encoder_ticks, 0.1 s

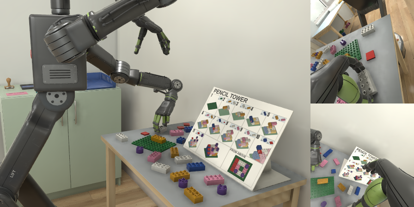R joints 119 9 -86 115 85 -96 106, 358 55 427, 0 0 -100, 100 0 0, 96, tips 15 -12 123, 21 106 124, 4 106 125, -13 107 122, -28 104 102. L joints 49 25 -40 38 73 -103 -134, 473 284 24, 0 -1 -100, 71 70 0, 65, tips 15 -7 125, 24 -86 125, 6 -87 125, -10 -40 66, -22 -39 60. Torso joints 471. Base. Camera 68 -1175 549, 24 94 -26, 97 -24 3
3407,2147,1073,3356,3010,955,3251,96,15,-12,123,21,106,124,4,106,125,-13,107,122,-28,104,102,2608,2331,1590,2479,2875,876,528,65,15,-7,125,24,-86,125,6,-87,125,-10,-40,66,-22,-39,60,471,0,0,2048

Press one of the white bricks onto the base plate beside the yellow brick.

3407,2147,1073,3356,3010,955,3250,96,15,-12,123,21,106,124,4,106,125,-13,107,122,-28,104,102,2612,2327,1588,2466,2872,880,520,58,15,-10,125,24,-81,125,6,-82,125,-10,-40,66,-21,-39,60,471,0,0,2048
